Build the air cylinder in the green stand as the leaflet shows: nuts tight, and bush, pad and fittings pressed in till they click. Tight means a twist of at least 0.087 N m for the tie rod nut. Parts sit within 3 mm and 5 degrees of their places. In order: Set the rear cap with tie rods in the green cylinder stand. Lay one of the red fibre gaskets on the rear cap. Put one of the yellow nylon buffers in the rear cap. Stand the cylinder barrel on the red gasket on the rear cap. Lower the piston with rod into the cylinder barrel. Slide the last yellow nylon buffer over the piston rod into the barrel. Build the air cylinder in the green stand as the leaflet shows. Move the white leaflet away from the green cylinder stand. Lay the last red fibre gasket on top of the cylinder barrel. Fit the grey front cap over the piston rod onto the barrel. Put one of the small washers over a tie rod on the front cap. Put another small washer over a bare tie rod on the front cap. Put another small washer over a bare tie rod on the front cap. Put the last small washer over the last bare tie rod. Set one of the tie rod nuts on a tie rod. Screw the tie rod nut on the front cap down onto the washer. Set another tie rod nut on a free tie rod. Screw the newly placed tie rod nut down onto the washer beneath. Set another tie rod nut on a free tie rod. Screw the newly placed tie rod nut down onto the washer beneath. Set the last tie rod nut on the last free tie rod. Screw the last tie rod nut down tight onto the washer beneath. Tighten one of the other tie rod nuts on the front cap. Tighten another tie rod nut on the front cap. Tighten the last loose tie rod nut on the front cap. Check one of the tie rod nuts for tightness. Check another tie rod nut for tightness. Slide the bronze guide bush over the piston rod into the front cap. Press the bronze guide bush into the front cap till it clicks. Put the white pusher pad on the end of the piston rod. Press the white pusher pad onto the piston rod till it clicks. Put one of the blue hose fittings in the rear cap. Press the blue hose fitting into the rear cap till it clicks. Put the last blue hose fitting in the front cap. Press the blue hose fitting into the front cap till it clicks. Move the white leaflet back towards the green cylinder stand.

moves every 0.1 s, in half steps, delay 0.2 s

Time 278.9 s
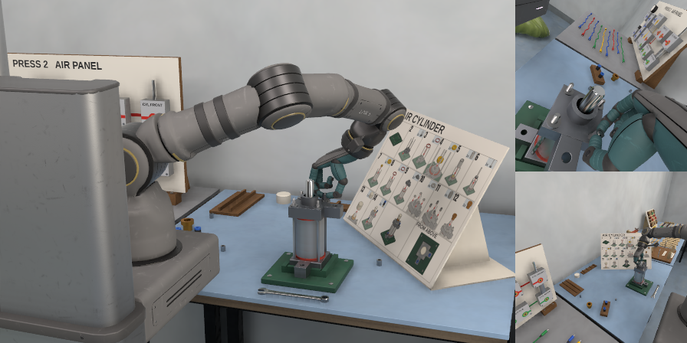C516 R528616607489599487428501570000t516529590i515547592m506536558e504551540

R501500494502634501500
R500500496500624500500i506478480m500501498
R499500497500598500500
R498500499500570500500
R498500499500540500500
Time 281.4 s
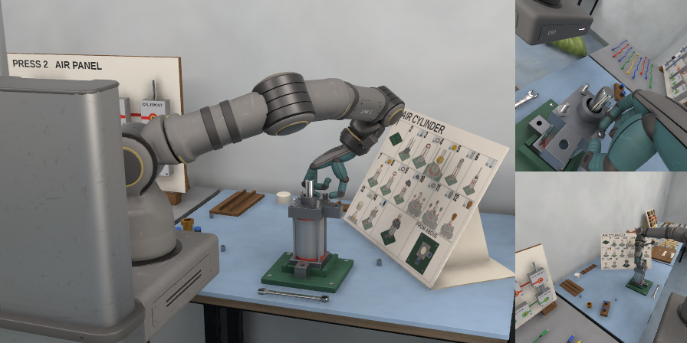C516 R528616606495599484405500532008t515525590i515554592m506537562e507557550

R499500502500496500500t500504500i500495500
R499500502500494500500i501495500
R500500500500494500500t500498500i501495500
Ri501495500
R500500500500500500500t500498500i500499500
R500500500500512500500t501509496i501492495m500500499
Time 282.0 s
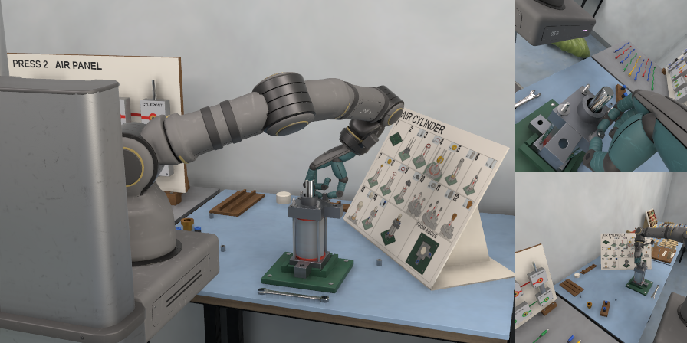C516 R528616606495599483404500529003t514527591i515549592m506537562e507557551

R502500501500528500500t502519490i503484488m500500497
R503500499500562500500t503522487i505481485
R503500499500594500500t503523485i505480482m500500497
R503500497500622500500t503523484i505479481m500500497
R504500495500636500500e453436393
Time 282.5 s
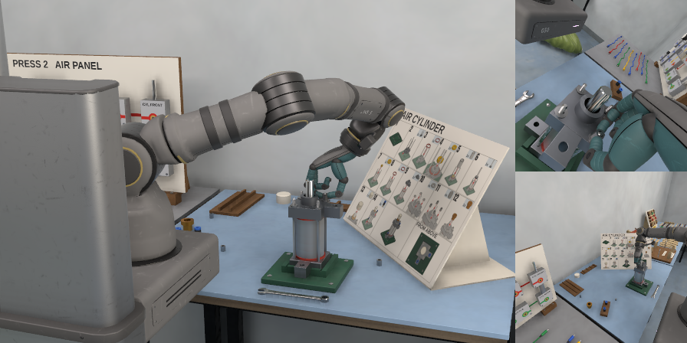C516 R528616607493599484409500542001t515528590i516547591m506537560e507556547

R502500494500640500500m500500497
R501500494502640501500
R501500494502634501500
R500500496502624501500m500500498
R497500497500598500500
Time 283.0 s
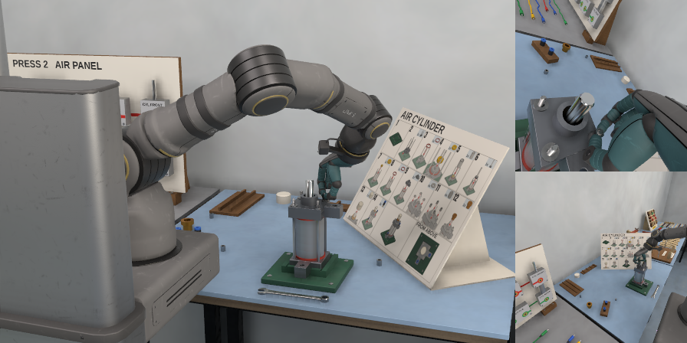C516 R529616606484599496482501598000t516529590i516547591m506537556e497542528

R496498500500570500500
R497498501500540500500m500501499
hold
hold
hold
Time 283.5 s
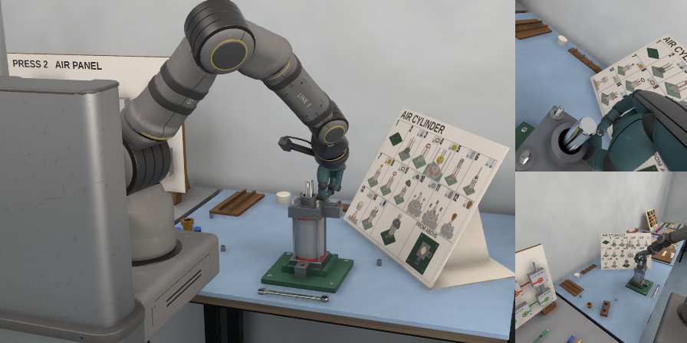C516 R529616606485599508549500587000t517529590i516547591m506537554e483527529

R497500501500496500500t501517488i504482486
R497500501500486500500t500506496i501493496
R499500502500460500500t500499500i500501500
R499500502498428499500t500498500
R499500502498398499500t500497500i500502500
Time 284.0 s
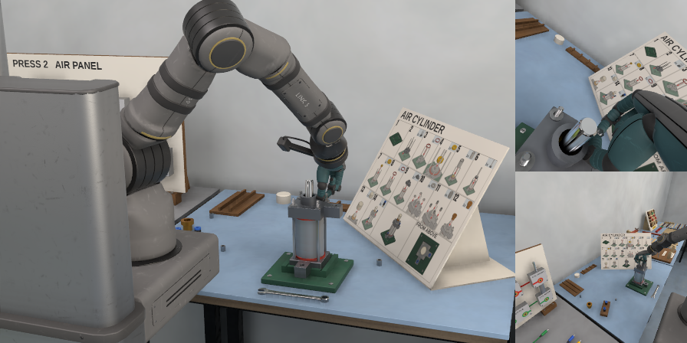C516 R529616606485599508547500588001t517529590i515548591m506538553e483527529

R499500502500378500500t500497500i500502500
R498500504499368502500t500496500i500504500
R496500505499364502500i500504499
R496500505497364501500
R494500504498368499500t499500500i499501500m500499504
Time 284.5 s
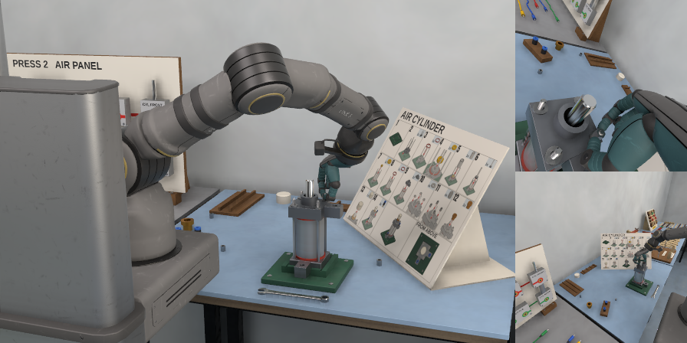C516 R529616606484599495469500595007t517525590i515552592m506538553e497543527

R495498502498386499500m500500505
R495498502497408501500m500500505
R497498501497444501500t499501500m499500505
Rm499499504
Rm500499503
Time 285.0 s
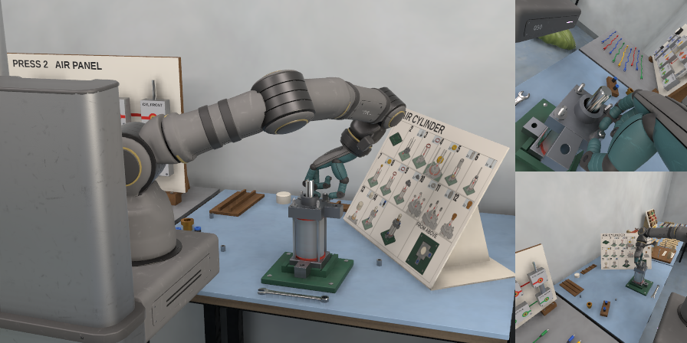C516 R528616606494599484407500538008t516524590i515554592m506537558e507556547

Rm500500502
hold
R499500502500500500500t499502501i500497500
R499500502500498500500t500504500i501495500
R499500502500494500500
R500500500500494500500t500499500i501495500
R500500500500494500500t500498500i501495500
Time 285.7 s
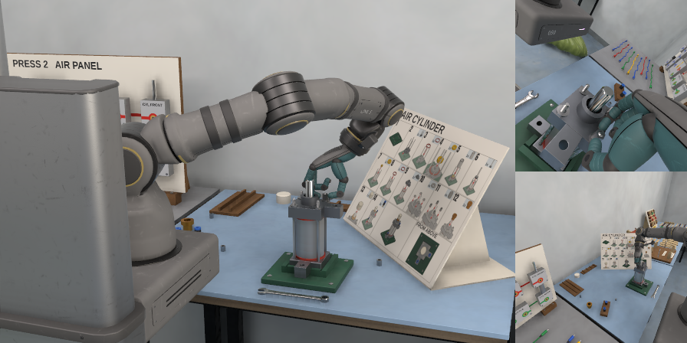C516 R528616606495598483405500532006t515526590i515553592m505537562e507557550

Ri500499500
R499500502500500500500t501509496i501492495m500500499
R500500500500512500500t502516492i503487490m500500497
R502498501500526500500t501512494i502489492e499498476
R503498499500560500500t501512495i502488493m500500497
